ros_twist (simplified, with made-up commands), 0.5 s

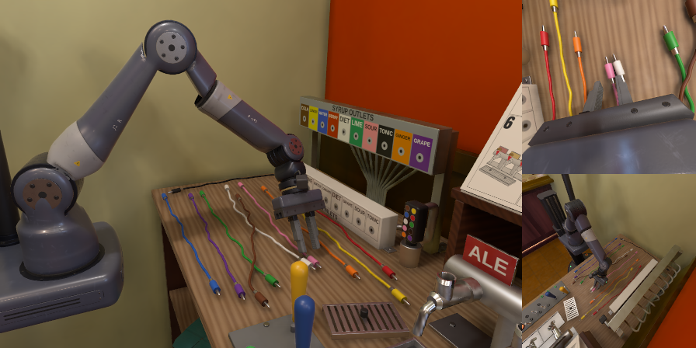R 565 -179 912, 3 -51 -86, -100 -5 0, 26. Base. Camera 164 -813 1335, 38 86 -32, 91 -41 0

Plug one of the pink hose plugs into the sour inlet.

twist: {linear: {x: 0.020, y: 0.006, z: -0.023}, angular: {x: 0.00, y: 0.00, z: 0.01}}
gripper: {position: 0.026}
cmd_vel: {linear: {x: 0.000, y: 0.000}, angular: {z: 0.000}}
